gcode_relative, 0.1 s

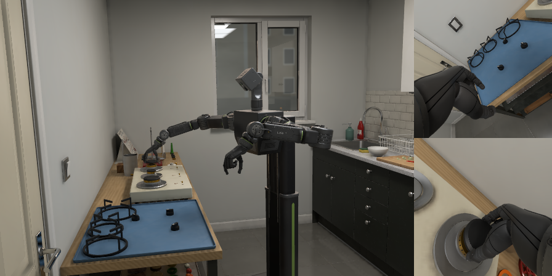R 512 -621 137, 1 2 -100, 97 -26 0, 69, tips 13 -1 105, 17 81 106, 3 81 106, -10 78 102, -23 79 90. L 421 399 260, -1 0 -100, -97 25 1, 26, tips 13 -13 104, 12 -66 105, 5 -37 63, -8 -34 56, -18 -33 50. Base. Camera 1103 1694 609, -40 -91 -14, -91 40 -3

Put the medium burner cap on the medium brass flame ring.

T1 G91 G1 X-0.4 Y-0.2 Z-2.2 A0.0 B0.0 C0.0 S54.6
T2 G91 G1 X0.0 Y0.0 Z0.0 A0.0 B0.0 C0.0 S25.8
